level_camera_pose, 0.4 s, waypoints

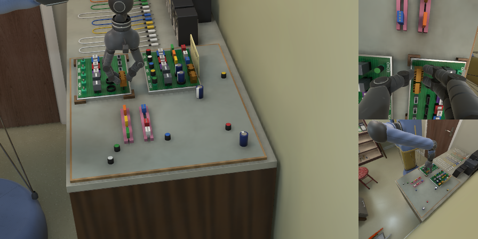R -213 1037 1667, -6 100 -1, -98 -6 -17, 17, tips 0 -19 177, 15 20 178, -15 20 178. Base. Camera 1112, -2 59 81, 100 3 0
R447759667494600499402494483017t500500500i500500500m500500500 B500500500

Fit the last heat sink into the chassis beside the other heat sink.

R447762667494600499402494483002t500512495i500491497m500491497
